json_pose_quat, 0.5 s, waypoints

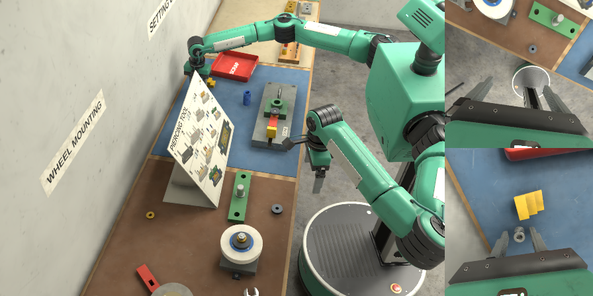R 762 -466 902, -1 -1 -100, -94 34 0, 46. L 427 262 1125, 0 0 -100, 0 -100 0, 110. Base. Camera 726 1078 2056, -3 -71 -71, -100 5 0
{"right": {"position": [0.762, -0.466, 0.902], "rotation": [0.005, 0.575, -0.818, 0.001], "gripper": 0.046}, "left": {"position": [0.427, 0.262, 1.125], "rotation": [0.000, 1.000, 0.000, -0.001], "gripper": 0.110}, "base": [0.000, 0.000, 0.000]}

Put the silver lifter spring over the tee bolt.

{"right": {"gripper": 0.000}, "left": {"position": [0.427, 0.263, 1.125]}}
